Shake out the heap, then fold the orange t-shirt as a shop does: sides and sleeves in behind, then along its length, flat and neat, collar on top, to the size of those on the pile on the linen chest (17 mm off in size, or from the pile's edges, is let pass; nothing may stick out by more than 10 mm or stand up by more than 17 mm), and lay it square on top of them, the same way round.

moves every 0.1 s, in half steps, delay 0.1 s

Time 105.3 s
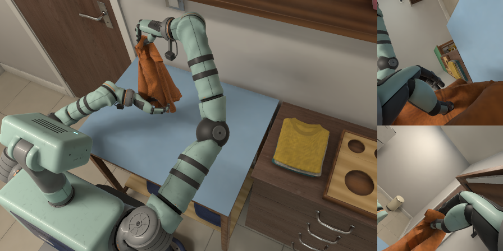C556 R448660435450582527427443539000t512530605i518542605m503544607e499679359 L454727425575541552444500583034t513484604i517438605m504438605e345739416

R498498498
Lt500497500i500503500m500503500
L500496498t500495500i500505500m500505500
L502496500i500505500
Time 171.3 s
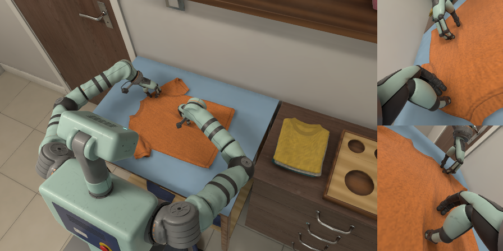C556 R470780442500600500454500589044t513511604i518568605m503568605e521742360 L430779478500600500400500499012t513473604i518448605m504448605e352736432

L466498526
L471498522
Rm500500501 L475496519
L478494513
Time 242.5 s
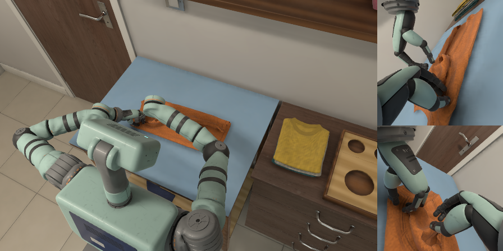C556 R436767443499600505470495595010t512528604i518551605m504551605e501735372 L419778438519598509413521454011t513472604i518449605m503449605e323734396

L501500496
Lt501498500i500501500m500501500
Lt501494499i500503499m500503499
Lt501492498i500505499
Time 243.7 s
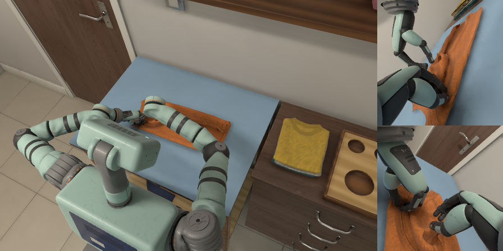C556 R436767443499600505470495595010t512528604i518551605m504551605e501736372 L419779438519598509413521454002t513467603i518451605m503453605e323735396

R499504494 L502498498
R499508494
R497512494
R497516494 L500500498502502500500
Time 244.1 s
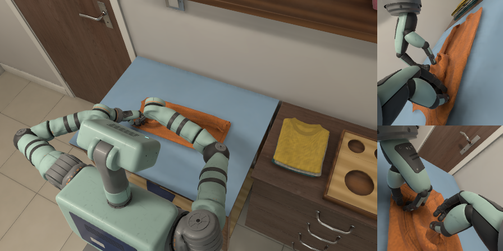C556 R436770443499600505470495595010t512528604i518551605m504551605e501737372 L419779438519598509413521454003t513467604i518451605m503453605e323736396

R499518494
R501518494 L502500498
R501516496 L502502498500500502500
R503514496
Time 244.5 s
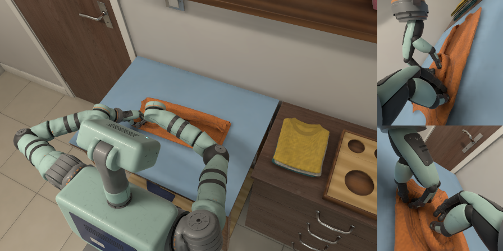C556 R435774442499600505470495595010t512528604i518551605m504551605e501739371 L420779438519598510413521455003t513467604i518451605m504453605e323736396

R508512497
R514508498
R523502497
R527498498
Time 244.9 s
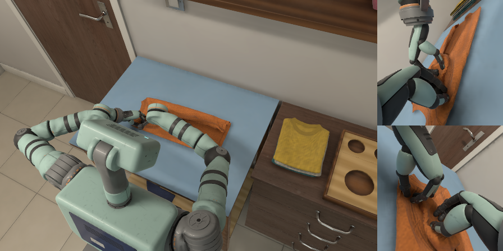C556 R438777442499600505470494595010t513528604i518551605m504551605e503741370 L419779438518598510413520455002t513467603i518451605m503453605e323736397

R526498499
R526498499498500502500
R527498498
R529496498500500500500
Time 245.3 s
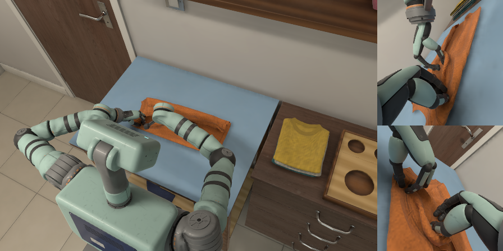C556 R443777442498600505470495595010t513528604i518551605m504551605e506742369 L419779438518598510413520455002t513467603i518451605m503453605e323736397

R526496499
R527496498
R529498496
R531498496
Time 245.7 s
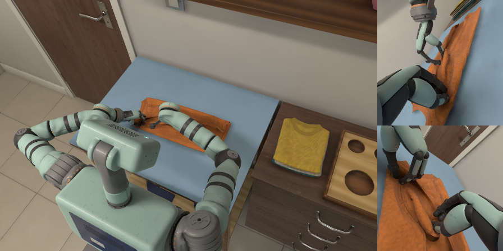C556 R449777442498600505470495595010t513528604i518551605m504551605e511742367 L419779438518598510413520455002t513467603i518451605m504453605e323736397

R531496496
R529496498
R527498498
R523498495
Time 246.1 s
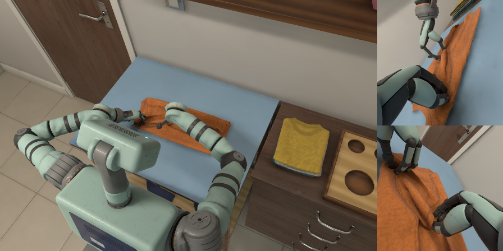C556 R455777442498600505470495595010t513528604i518551605m504551605e515742365 L420779438518598510413520455002t513467603i518451605m504453605e323736397

R521496495
R517494494
R515492496
R511486495
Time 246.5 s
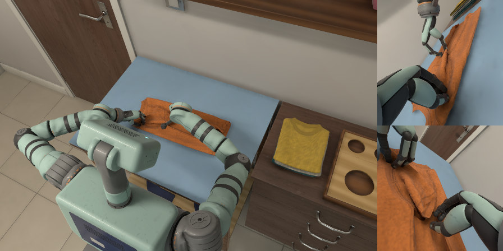C556 R460776441498600505470495595010t513528604i518551605m504551605e519743364 L420779438518598510413520455002t513467603i518451605m504453605e323735397

R509478495
R509474495
R508472497
R506474497
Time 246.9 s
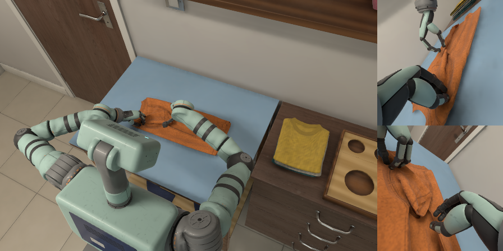C556 R462771440498600505470495595010t513528604i518551605m504551605e521740364 L419779438518598510413520455002t513467603i518451605m504453605e323735397

R503476496
R502478498
R502482498
R502488498
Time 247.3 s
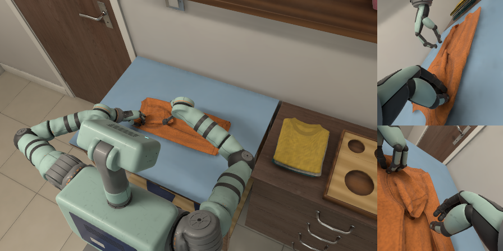C556 R462768440498600505470495595010t513528604i518551605m504551605e522738364 L419779438518598510413520455002t513467603i518451605m504453605e323735397

hold
R500496498
hold
hold
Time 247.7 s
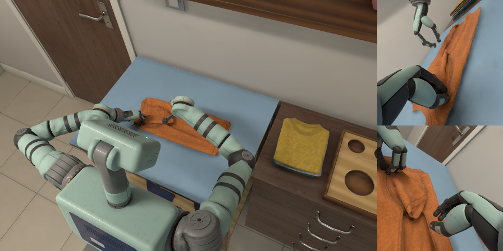C556 R462767440498600505470495595010t513528604i518551605m504551605e522738364 L420779438518598510413520455002t513467603i518451605m504453605e323735397

hold
hold
hold
hold
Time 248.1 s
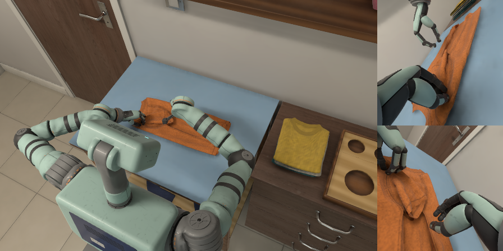C556 R462767440498600505470495595010t513528604i518551605m504551605e522738364 L419779438518598510413520455002t513467603i518451605m504453605e323735397

hold
hold
hold
R507494491500498500500t500496500i500504500m500503500 L502492498
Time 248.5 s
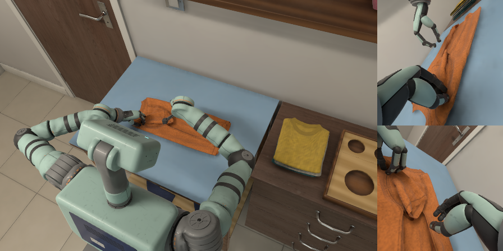C556 R462767440498600505470495595010t513528604i518551605m504551605e522738364 L419779438518598510413520455002t513467603i518451605m504453605e323735397

R514490486502494500500t500490500i500509500m500509500 L502484498t500506501i500496500m500496500
R519486480502492500500t500490500i500510500m500510500 L503476496500502500500t500513501i500489500m500488500
R521484477500492500500 L501468496500504502500t500516500i500486500m500486500
R526484473500492500500 L501464496i500489500m500487500
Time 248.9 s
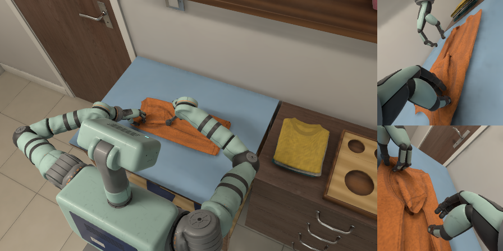C556 R465765437498600505466494594027t512519604i518559605m504560605e525738362 L420776438518598509412520456018t513475605i518445605m503446605e323733397

R528484471502490500500 L502462498500502502500m500493500
R530484470502488500500 L504462499498504502500
R531484468500486500500 L504464499498504502500i500499500
R531488466500484500500 L504468501500506502500
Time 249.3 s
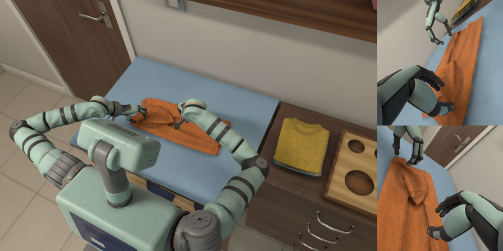C556 R471762431497600506458493591031t512518604i518561605m504562605e533737358 L420768438516598508411518458036t513485604i518437605m503436605e323726400

R533490464502484502500 L508470499500510502500
R533492462502484502500 L520474499499512504500
R533496462502484500500 L532476500499514504500
R533496464502486502500 L544478502499514504500
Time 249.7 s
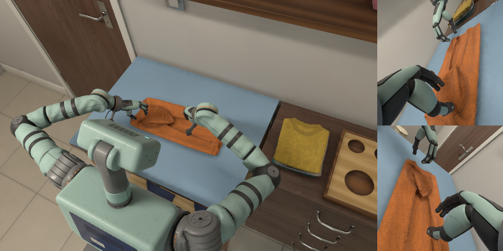C556 R479760424496600508448491585031t512518604i518561605m504562605e541738350 L423762439515599506408516465036t513485604i518436605m503436605e325723403

R533496464502486502500 L552478501497514504500
R531496464502484502500 L560480502499516504500
R529496466502484502500 L566480501499516504500
R529494468502484502500 L570482501499514504500
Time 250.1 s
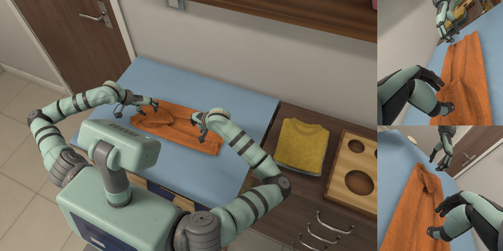C556 R485760416493599509438489578031t512518604i518561605m504562605e547738341 L435759440512599504404513476036t513485604i518436605m503436605e336728412

R527496467500484502500 L575484500499514504500
R524496471500486500500 L575486500500514502500
R524498473502484500500 L573488500500514502500
R519496476502484502500 L569490497500514502500
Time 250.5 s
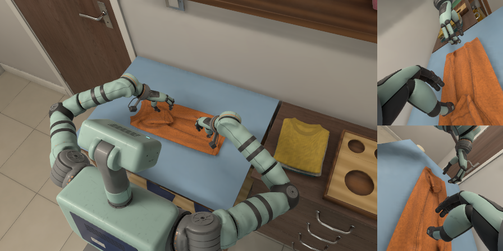C556 R491760410491599509430488570031t512518604i518561605m504562605e552738334 L452756440509600501401509487036t513485604i518436605m503436605e353731422

R517496480502486502500 L567492495501514504500
R516496484502488500500 L563494494501514504500
R512500485500490500500 L560498492503514504500
R510500487500492500500 L560500490504514503500
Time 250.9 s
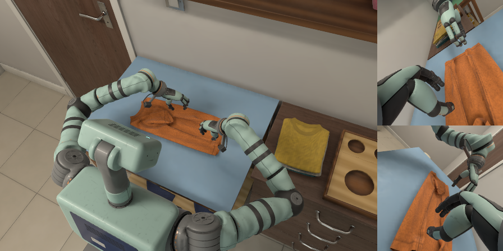C556 R495760406489599510423486562031t512518604i518561605m504562605e554739329 L466755440506600500400506498036t513485604i518436605m503436605e370731427

R512498487500492502500 L564500490504512503500e574508504
R512500489500492502500 L564500488505512505500e579506500
R510502489500494500500 L564502486505514505500
R508502489500494500500 L566504487505514505500
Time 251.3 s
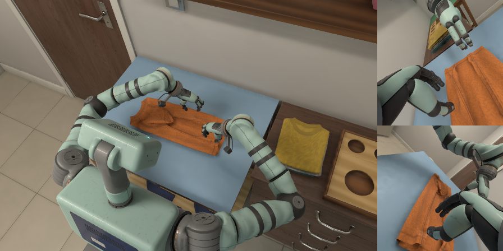C556 R498760404488599509420485557031t512518604i518561605m504562605e555739327 L481756438502600503400502509036t513485604i518436605m503436605e386732428

R507502491500492500500 L565506484505514505500
R507502491500492500500 L563506484505514505500
R507504491500494500500 L560508486503512504500
R505506493500494500500 L558510486504512503500
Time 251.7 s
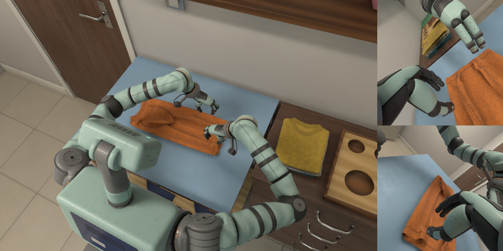C556 R500761402487599508416485553031t512518604i518561605m504562605e556740325 L495758435498600506402497520036t513485604i518436605m503436605e402731426

R505506493500492500500 L554510485506514503500
R505506495502492500500 L549512484505514505500
R503508494502494500500 L542512485505512505500
R503510494500494500500 L536514489506512503500
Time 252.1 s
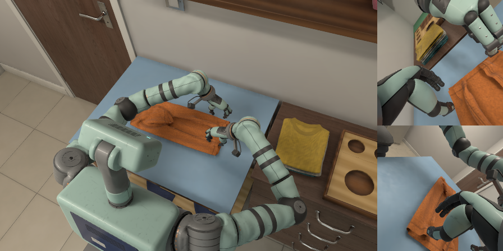C556 R501764401486599508414484548031t512518604i518561605m504562605e556741324 L507762432495599509405492529036t513485604i518436605m503436605e417729421

R503512496500494500500 L530518490504510503500
R501522496 L521530491502506502500
R498534498 L515538492
R498536498 L509540495
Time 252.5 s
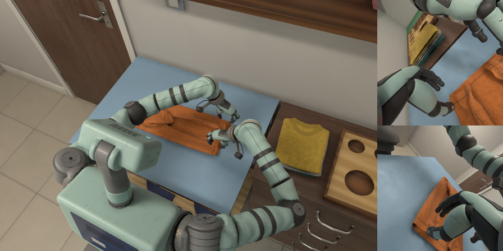C556 R502770400486599508412484545031t512518604i518561605m504562605e555744322 L515769430493599512407489535036t513485604i518436605m503436605e427730415

R498532500 L500536498
R498528500 L496530497
R498524498 L496526497
R496520497 L496522497
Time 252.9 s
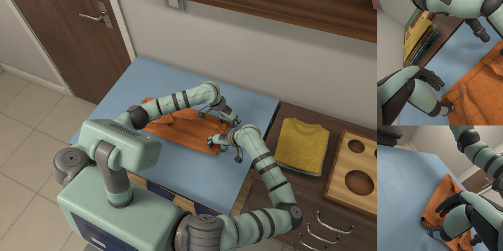C556 R502777400486599508412484545031t512518604i518561605m504562605e553748321 L515777430493599512407490535036t513485604i518436605m503436605e428734413

R498514500 L496518497
R498506500 L496508499
hold
hold
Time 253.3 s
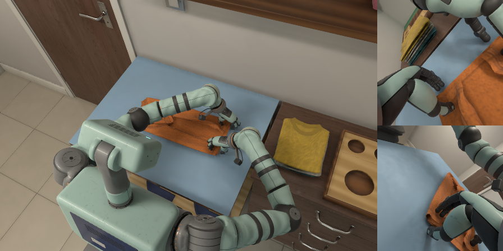C556 R502779400486599508412484545031t512518604i518561605m504562605e553750320 L515779430494599512407490535036t513485604i518437605m503436605e428735413

Rt501499501 Li500499501
hold
Rt501502500i500498500m500497500 Lt500498500i500501500m500503500
R496500501t500505500i500496500m500495500 L494502501t500496500i500505500m500505500
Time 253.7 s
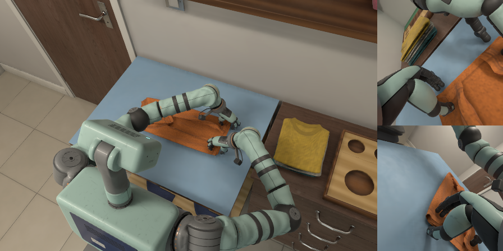C556 R502779400486599508412484545031t512518604i518561605m504561605e553749320 L515779430494599511407490535035t513485604i518437605m503437605e428735413

R494500501 L492502503t500496500m500505500
R494498503i500496500m500495500 L489500505t500496500m500505500
R492498503t500504500i500496500m500495500 L487500504t500497500i500505500m500505500
R492498503t500504500i500496500m500495500 L488500502t500497500i500505500m500505500
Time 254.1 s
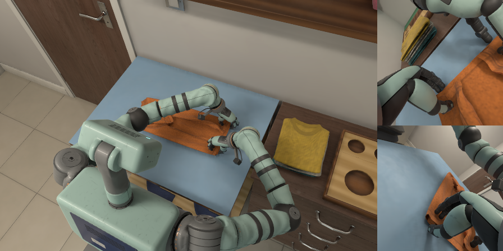C556 R501779401486599508412484545020t512522604i518556605m504555605e552750321 L514779430494599511407490535026t513480604i518441605m503443605e427735414

R492498501t500504500i500496500m500495500 L490500503t500497500i500505500m500505500
R492498501t500504500i500496500m500495500 L490500503t499497500i500505500m500505500
R492498503t500504500i500496500m500495500 L490500503t499497500i500505500m500505500
R492500503t500504500i500496500m500495500 L490500503t500497500i500505500m500505500
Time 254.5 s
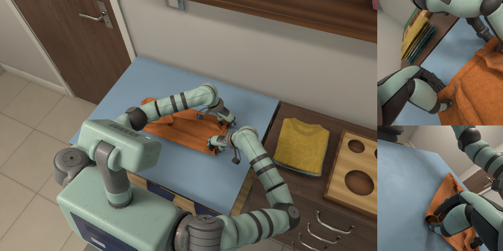C556 R500779401486599508412484545012t512526605i518552605m504550605e552750322 L513779431494599512407490535018t513478604i517446605m503448605e426736414

R494500501t500505500i500496500m500494500 L490500503t500497500i500505500m500505500
R494500501t500505500i500496500m500494500 L490498503t500497500i500505500m500505500
R494500503t500506500i500495500m500494500 L490500503t500497501i500505500m500505500
Rt501507499i500495500m500494499 Lt500497501i500506500m500506500
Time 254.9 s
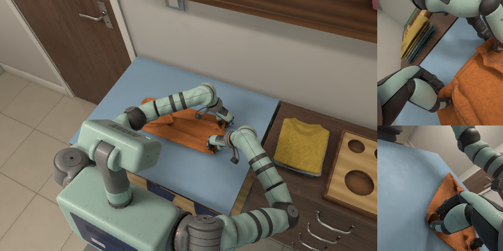C556 R499779402486599508412484545005t512528605i518548605m504545606e552750323 L512779431493599512407490535008t513474604i517452606m503454606e424736415

Rt501504499i499494500m500499499 Lt500496500i500506500m500506500
R498502500i499494499 Lt500494500i500507499m500506500
Ri500493498 Lt500493499i500507498m500505499
Rt501512497i499494498m500497499 Lt500496499i500503499m500503498
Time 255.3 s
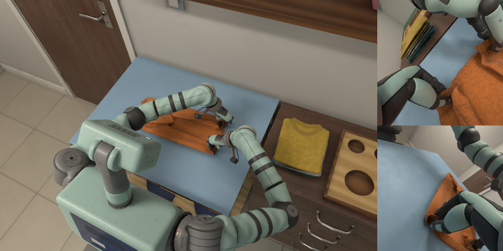C556 R499779402486599508412484545002t512528606i518544606m503543605e551750323 L511779432493599512407490535002t513473605i518457606m503459607e424736415

Rt503525490i498486493m500492496 Lt502481493i499512495m501508495
Rt505537481i497479488m501488494 Lt504468485i497520490m502512493
Rt506539477i497476486m502487492 Lt505461478i496524485m502515491
Lt505461478i494522487
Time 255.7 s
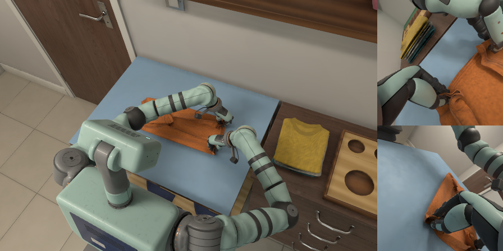C556 R499779402486599508412484545000t512530605i518542605m502543605e551750323 L511779432493599512407489535000t512472605i519460605m503462605e424736415

Li496523486
hold
Lt506461478i496524485
hold
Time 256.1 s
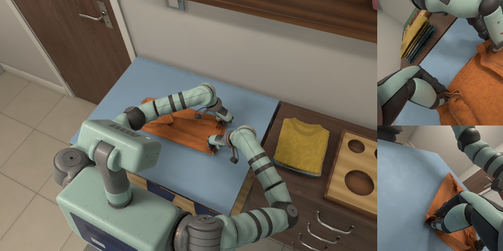C556 R499779402486599508412484545000t511531605i518543606m502543605e551750323 L511779432493599512407489535000t512471605i518460605m503461606e424736415

R498494500t507539478m503487493 L496494499500500498500
R498486500498500498500 L494486499
R496476499497500496500i497475486 L494476501499500496500
R492468501497500496500m503486492 L492466501497500496500
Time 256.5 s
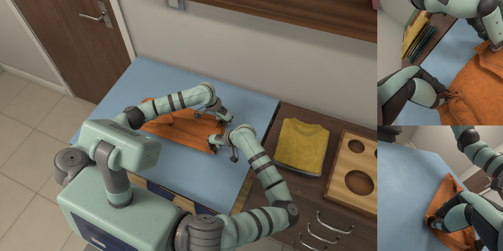C556 R499777402487599507412486546000t511531605i518543606m502543606e552748324 L511777432495599512407491535000t512470605i518459605m503461606e422736416

R490462501497500496500t507539477 L488460500497500494500
R488456502497500496500 L488456502499500494500
R485456504497500494500i497475485m502486492 L485456504499500494500
R485458504497500494500 L483456504497500494500
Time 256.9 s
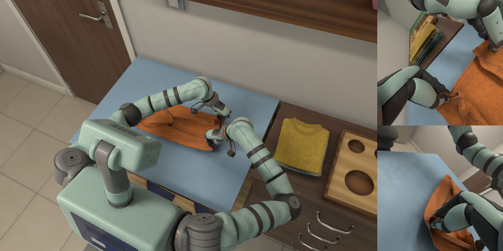C556 R497768403491600504412490546000t512531605i518542606m503543606e553742329 L509768433499599510406496535000t512470605i518459605m503461606e419734419

R483458506497500494500 L481458506495502493500
R479458507497500494500 L481458508497502496500
R477458509 L477458507497502496500
R475458509499498496500 L475458509497500494500
